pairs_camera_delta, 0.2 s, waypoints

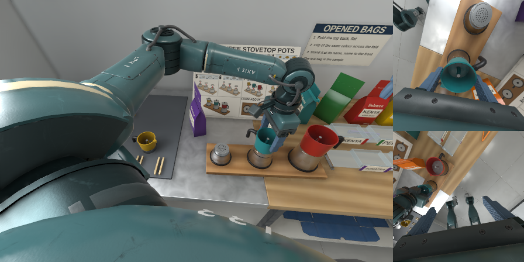R 355 -35 253, 0 68 73, 71 52 -48, 110. L 222 21 535, 1 68 73, -11 -73 68, 73. Base. Head 45 47. Camera 537, 0 -68 -73

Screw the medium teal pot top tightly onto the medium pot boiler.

R: position x=+0 y=+0 z=+0 | L: position x=+0 y=+2 z=+1 rotation rx=-0.4 ry=+0.3 rz=+0.3 grip=-10 | base forward=+0 left=+0 turn_left=+0.0
